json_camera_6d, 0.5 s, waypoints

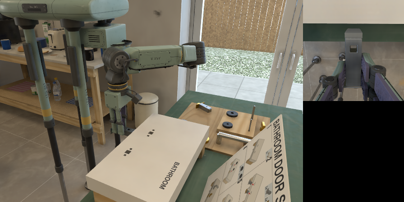R -110 93 811, 0 90 43, -46 38 -80, 21. Base. Camera 529, -1 -91 -42
{"arm": {"position": [-0.110, 0.093, 0.811], "rotation": [0.889, 0.195, -0.415, -0.458, 0.383, -0.802], "gripper": 0.021}, "base": [0.000, 0.000, 0.000]}

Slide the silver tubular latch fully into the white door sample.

{"arm": {"position": [-0.106, 0.092, 0.808], "rotation": [0.889, 0.192, -0.416, -0.458, 0.382, -0.802], "gripper": 0.009}, "base": [0.000, 0.000, 0.000]}
